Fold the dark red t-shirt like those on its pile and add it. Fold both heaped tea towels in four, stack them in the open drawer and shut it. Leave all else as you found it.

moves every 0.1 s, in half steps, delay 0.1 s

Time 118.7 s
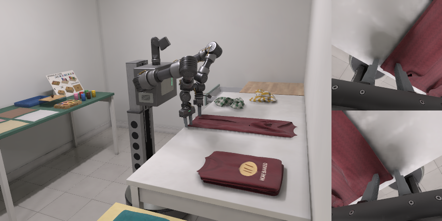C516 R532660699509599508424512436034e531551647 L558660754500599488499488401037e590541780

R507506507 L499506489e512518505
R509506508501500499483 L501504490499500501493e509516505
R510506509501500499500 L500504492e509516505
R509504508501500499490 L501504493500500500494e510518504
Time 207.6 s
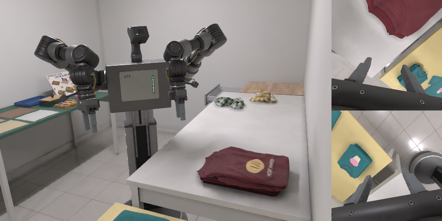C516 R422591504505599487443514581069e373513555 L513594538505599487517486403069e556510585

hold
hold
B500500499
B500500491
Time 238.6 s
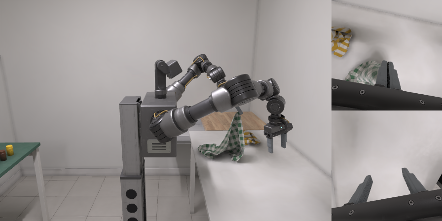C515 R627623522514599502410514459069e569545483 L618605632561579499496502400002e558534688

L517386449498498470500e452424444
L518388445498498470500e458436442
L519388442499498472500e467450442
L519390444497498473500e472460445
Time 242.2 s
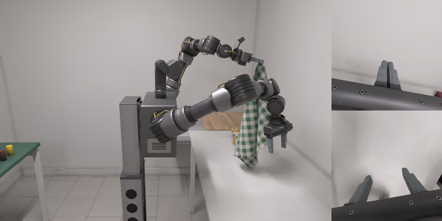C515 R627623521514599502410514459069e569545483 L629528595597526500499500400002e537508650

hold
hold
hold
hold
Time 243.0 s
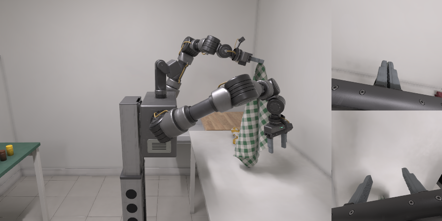C515 R627623521514599502410514459069e569545483 L629528595597526500499500400002e537508650

hold
hold
hold
hold
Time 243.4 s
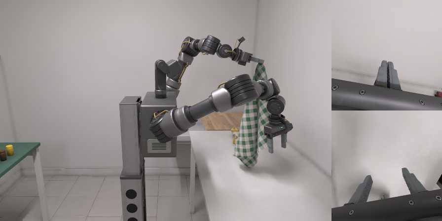C515 R627623521514599502410514459069e569545483 L629528595597526500499500400002e537508650

hold
hold
hold
hold
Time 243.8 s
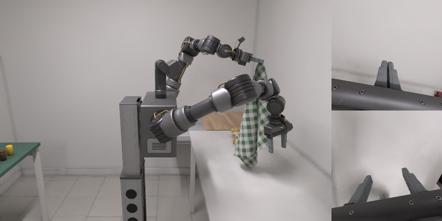C515 R627623521514599502410514459069e569545483 L629528595597526500499500400002e537508650

hold
hold
hold
hold
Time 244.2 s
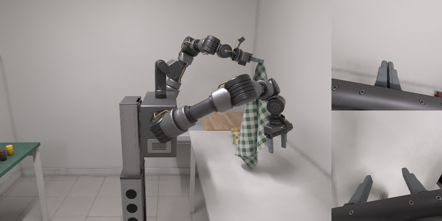C515 R627623521514599502410514459069e569545483 L629528595597526500499500400002e537508650

hold
hold
hold
R498498501504492498500
R494496502506484498500
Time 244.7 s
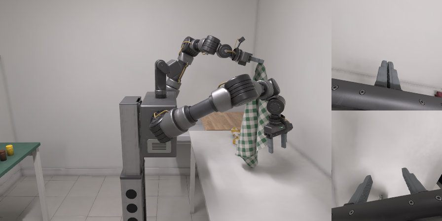C515 R627623521514599503411514457069e569545482 L629528595597526500499500400002e537508650

R493494503507478497500
R493492503508476494500
R493492503508474494500
R493492503508474494500
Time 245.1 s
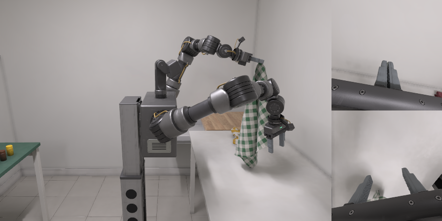C515 R626621522516598511419520444069e566546476 L629528595597526499499500400002e537508650

R493492503508472494500
R491492504509472492500
R491492504509472490500
R491492504509470490500
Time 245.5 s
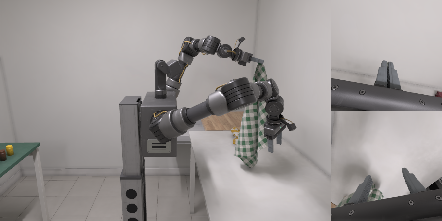C515 R624620523519596520432527431069e563547470 L629528595597526499499500400002e537508650

R491492504511470489500
R492492506511470489500
R491492504510468487500
R491492504509468485500e478508468
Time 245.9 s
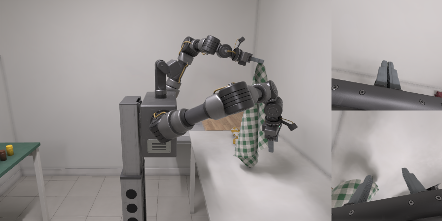C515 R623618524521593530451537421069e559549463 L629528595597526499499500400002e537508650

R489490505511468485500e477508466
R489490505510468483500
R489490505510468483500
R489492505509468481500
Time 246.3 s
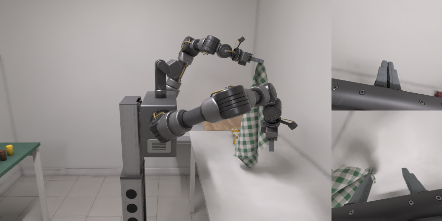C515 R621616525524588541474546415069e555551457 L629528595597526499499500400002e537508650

R490490507508468479500
R490490507508468479500
R489490505509468476500
R489490505509468476500
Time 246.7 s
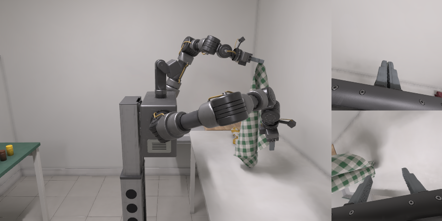C515 R619615526526582551501553415069e550556450 L629528595597526499499500400002e537508650

R489490505509470475500
R489490505509470475500
R489490505508470473500
R490490507508472473500
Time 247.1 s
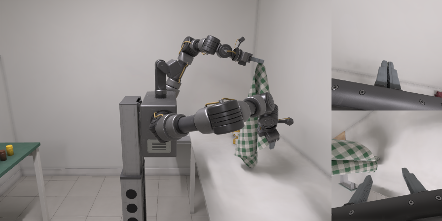C515 R617613527528574561528555421069e546560444 L629528595597526499499500400002e537508650

R490492507508474473500
R491492504508474473500
R491490504507474471500e478518479
R489490505507476471500
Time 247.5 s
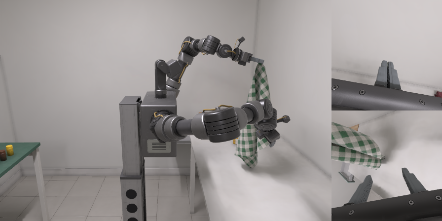C515 R615611528530565570552551431069e542565440 L629528595597526499499500400002e537508650

R490490507507478471500
R489492505507480471500
R491492504507480471500
R491490504507482471500
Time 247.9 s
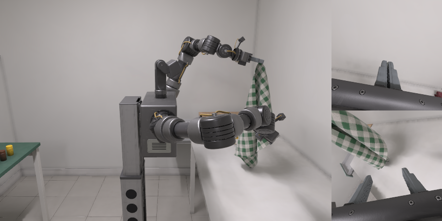C515 R613609529531555577571541442069e539569437 L629528595597526499499500400002e537508650

R492490506507482471500
R492492506505484472500
R491492504505484472500
R491492504505486472500
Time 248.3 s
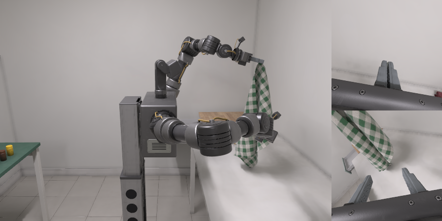C515 R611608529532546583584527452069e536574434 L629528595597526499499500400002e537508650

R491492504505488472500
R493492503504488474500
R493494503505488476500
R493494505505490476500
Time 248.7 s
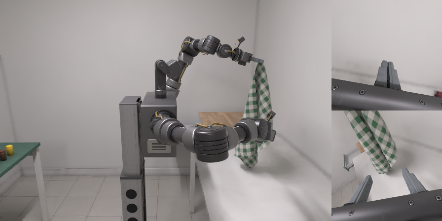C515 R610606530533538587591512460069e534577432 L629528595597526500499500400002e537508650

R493496505503492477500e491506495
R494494502504492479500
hold
R498498501502498495500
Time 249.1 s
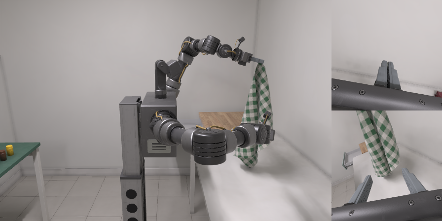C515 R609605531533531589594500465069e532579431 L629528595597526500499500400002e537508650

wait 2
R498500501
hold
R499502503498500501500 L499500503
R504514515494498501500 L498504510
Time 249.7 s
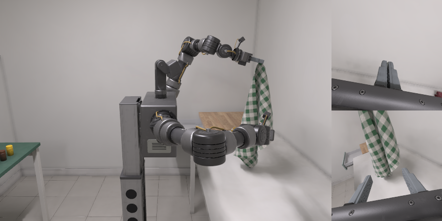C515 R608605531533531589594500465069e532579431 L629528595597526500499500400002e537508651

R508528529487496501497 L500508520501500502500
R512540543482494503500 L501512528
R513542546479494502500 L502516534500500504500
R515546550477494503500 L499518538e496502536
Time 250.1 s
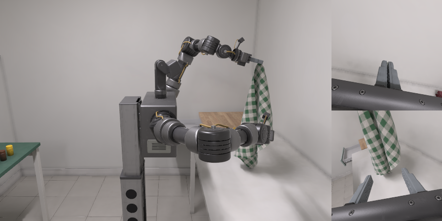C515 R610611537530539587595498468066e541576436 L629530599596527500499501400002e538509655

R515550550477494503496 L498520540500500504500e497502538
R514552553476492504500 L497524543501500506500e498504542
R515554555475490502500 L498528546499500507500e503508547
R517558556473490503500 L498530551499500507500e502512549
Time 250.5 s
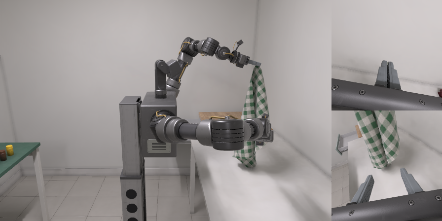C515 R613621546524553581596496474062e554570447 L629534607595530499499500400002e538509663

R518560558474490505497 L499532555499500507500e500514552
R519558559472492505500 L498534557501500508500e501514554
R518558558471490504500 L497538558499500509500e500516556
R518558558473490503500 L495540561500500511500
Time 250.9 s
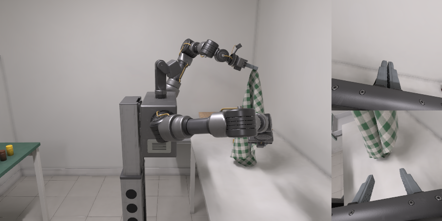C515 R617632558517568572598495481059e568566463 L629540618594535499499500400002e538512674

R517560556474490505500 L495544565500500511500
R518556553474492505500 L497546564500500511500
R518554551474490505497 L497548564500500511500
R517552549476490504500 L494548563501500513500
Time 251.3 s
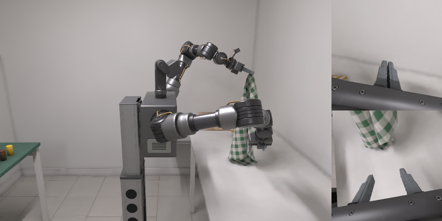C515 R621644569510580559599496489059e579565483 L628549630591542499499500400002e538518686

R515550546476492506500 L494548563501500513500
R516548543478492505500 L495546561500500511500e492528553
R515544541480492504500 L496546556500500511500
R513540536482494503500 L494542553499500509500
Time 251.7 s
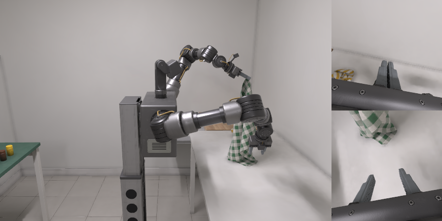C515 R624653577504588548600498495056e584566498 L628558641588548499499500400002e538522695

R511534530484494503500 L495538545499500509500
R508520518489496500500 L497522529
L498508512
R499500498 L499500498501500502500
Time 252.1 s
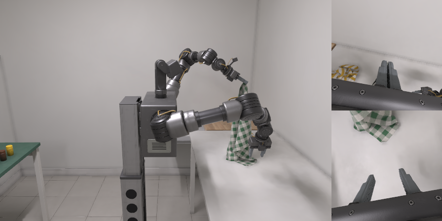C515 R626660584500593537600500500056e587569513 L627565651585553499499500400002e537528703

hold
L498498496
hold
hold
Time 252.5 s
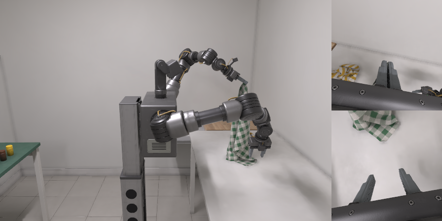C515 R626660583500593538600500500056e587569513 L627565650585553499499500400002e537528703

R500500500
R502502499 L498498501
hold
hold
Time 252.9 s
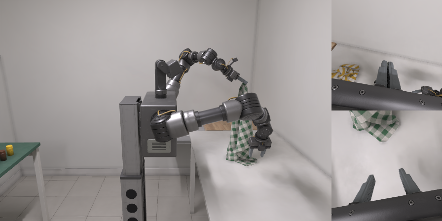C515 R627660583500593538600500500056e587569513 L627565651585553499499500400002e537528703

hold
hold
L500500500
hold
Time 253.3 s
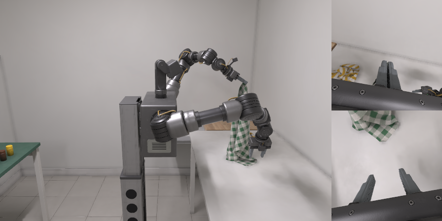C515 R627660583500593537600500500056e587569513 L627565651585553499499500400002e537528703

hold
hold
hold
hold
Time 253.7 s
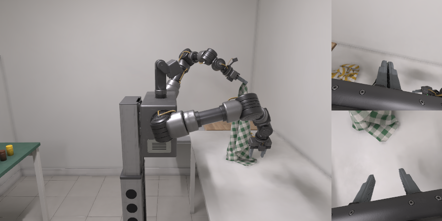C515 R627660583500593538600500500056e587569513 L627565651585553499499500400002e537528703

hold
hold
hold
hold
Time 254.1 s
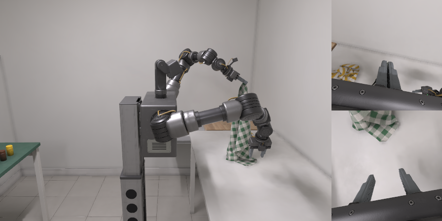C515 R627660583500593538600500500056e587569513 L627565651585553499499500400002e537528703

hold
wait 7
R501506522504500500503
R501514548511500500506
R503528573515500500500
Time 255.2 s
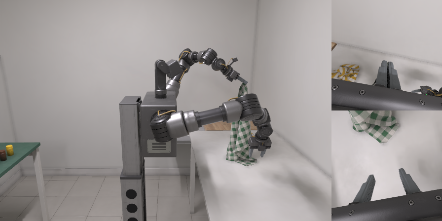C515 R627662587500591540600500500056e588571515 L627565651585553499499500400002e537528703

R505536583518500501509
R505548587518500501500
R503558588515502500500
R502566580513502499500
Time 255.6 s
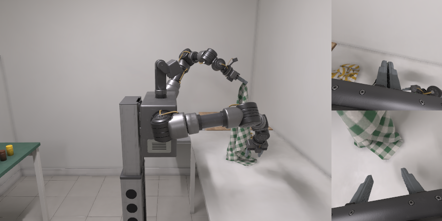C515 R628669602500587549600501500065e589580521 L627565651585553499499500400002e537528703

R500570572510500498500
R500572556
R500572546504500498500
R500564530
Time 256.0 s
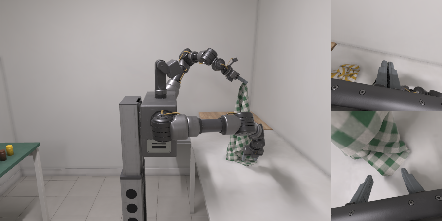C515 R628685616500584554600500500065e589598535 L627565651585553499499500400002e537528703

R500552520
R499530509
R500512504500500500500
R500504500500500500492
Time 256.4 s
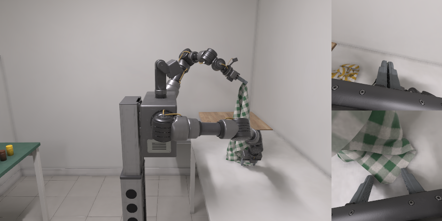C515 R628691619500584555600500499065e587604539 L627565651585553499499500400002e537528703

hold
hold
hold
hold
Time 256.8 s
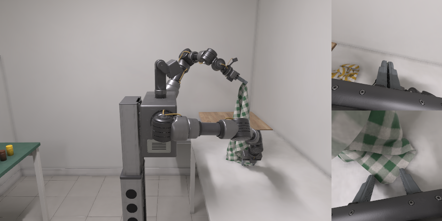C515 R628691619500584555600500500057e587604539 L627565651585553499499500400002e537528703

R500504500500500500490
hold
hold
hold
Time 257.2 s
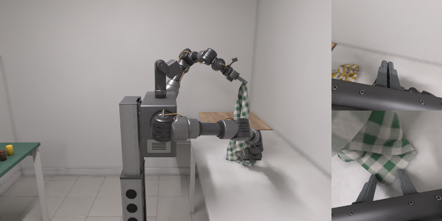C515 R628691619500584555600500500048e587604539 L627565651585553499499500400002e537528703

R500504500498500501490
hold
hold
R498504501500500500500
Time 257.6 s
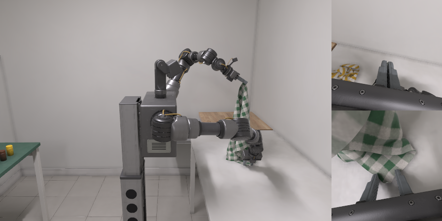C515 R628691619500584554600500500038e587604540 L627565651585553499499500400002e537528703

R498504501500500500490
hold
hold
hold
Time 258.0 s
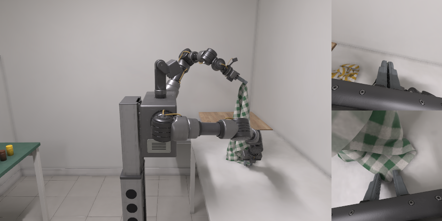C515 R628691619500584554600500500028e587604539 L627565651585553499499500400002e537528703

R500504500500500500490
hold
hold
hold
R500504500500500500492
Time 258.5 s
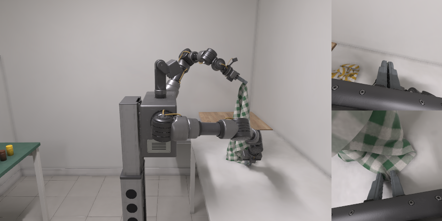C515 R628691619500584555600500500018e587604539 L627565651585553499499500400002e537528703

hold
hold
hold
R503504501500500500494
R503504501500500500494
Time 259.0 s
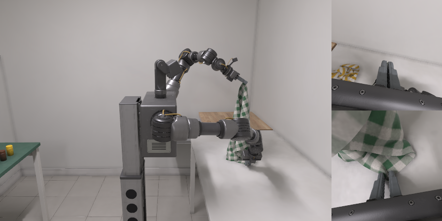C515 R628691619500584555600500500005e587604539 L627565651585553499499500400002e537528703

hold
hold
hold
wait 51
R500484489499502498500 L501504502494498502500
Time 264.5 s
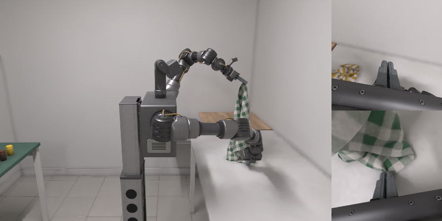C515 R628691619500584555600500500003e587604539 L627565651585553499499500400002e537528703

R499464477498502494500 L500508504490496502500
R498446466497502493500e513436455 L500510504486494504500
R495440463497502493500 L497510503485494506500
R496436460497502493500 L495508504483492507500
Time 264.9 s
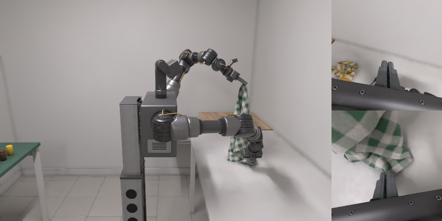C515 R627683614504585553600496498003e589594532 L627567652583556497502492400002e537529704

R496436456495502493500 L496510506483492507500
R496436456495502493500 L499512507483492507500
R496434454497502493500 L499514507483492507500
R496430450497502493500 L497512508483492507500
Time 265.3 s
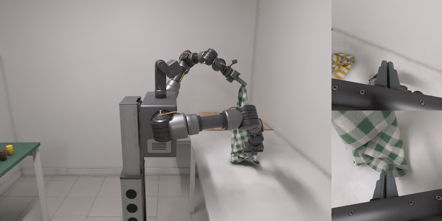C515 R627670605510586551599491497003e589581522 L627569653580559495509481402002e537531706

R493430444495502493500 L496512506482492508500
R495428441494502492500 L495512504482492508500
R495430441494502492500 L495514504480490509500e497506508
R497430436494502492500 L497516508480490509500
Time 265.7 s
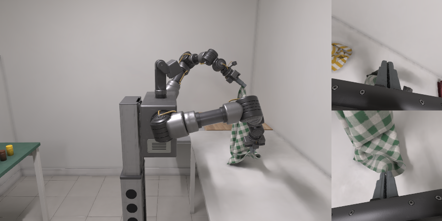C515 R626656593516587547599485495003e587568511 L626572654577563492516469406002e537533709

R496432434494502492500 L498516505481488510500
R497432432494504492500 L498516505481488510500
R496432430494504492500e466440445 L497514503481488510500
R496432425494502492500e460440443 L496516506481488510500
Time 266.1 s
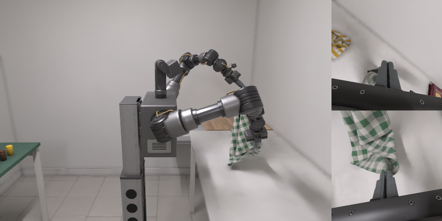C515 R625642580522587544597478494003e581556499 L625575655573567489526458413002e537535710

R496432425493502490500e456442443 L494516507481488510500
R496432424493502490500e454448444 L494516507481488510500
R495434422493504490500e451452442 L496516506479488511500
R497436421494504492500e451458441 L497516503481488510500
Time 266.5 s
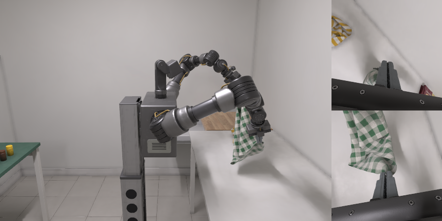C515 R624629565529587540596471493003e571545488 L625579657569571486536449422002e538538712

R497438421494504492500e450462443 L497516503481486512500
R498438418494502492500e446464445 L495516504481486512500
R496440419494502492500 L495516504481486512500
R496442419494502492500 L495516504483488512500
